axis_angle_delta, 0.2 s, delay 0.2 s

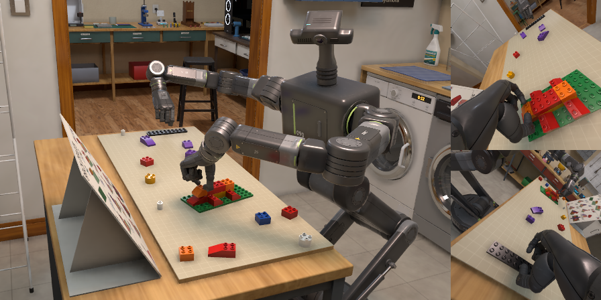R 307 -576 45, 0 0 -100, 18 98 0, 14, tips 18 26 106, 17 67 107, 6 43 74, -10 40 66, -21 39 60. L 515 3 58, -3 -1 -100, -8 100 -1, 10, tips 17 -29 107, 18 -64 108, 7 -45 63, -10 -43 56, -22 -42 51. Base. Camera 1183 1042 642, -55 -76 -35, -82 57 4

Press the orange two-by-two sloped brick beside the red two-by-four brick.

right position: 0.0 0.0 0.0; gripper: 1.4; thumb: 0.0 0.0 0.0; index: 0.0 0.0 0.0; middle: 0.0 0.0 0.0; ring: 0.0 0.0 0.0; little: 0.0 0.0 0.0
left position: 0.1 -0.1 -0.5; rotation: 0.08 -0.99 -0.08 0.6; gripper: 0.0; thumb: 0.1 -0.9 -0.4; index: 0.1 0.9 -0.4; middle: 0.0 0.0 0.1; ring: 0.0 0.0 0.0; little: 0.0 0.0 0.0
base: 0.0 0.0 0.0
